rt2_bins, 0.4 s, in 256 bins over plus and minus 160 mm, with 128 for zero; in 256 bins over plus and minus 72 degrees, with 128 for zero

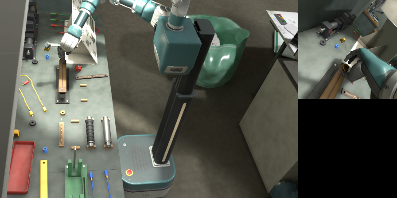R 544 -219 96, 0 0 -100, 14 -99 0, 33, tips 15 23 124, 24 71 125, 6 71 125, -10 40 66, -21 39 59. Base. Camera 574 1259 1389, -25 -65 -72, -97 18 18

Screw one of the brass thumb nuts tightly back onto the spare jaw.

0 127 128 127 128 129 209 168 128 128 128 128 128 128 128 128 128 128 128 128 128 128 128 128 128 128
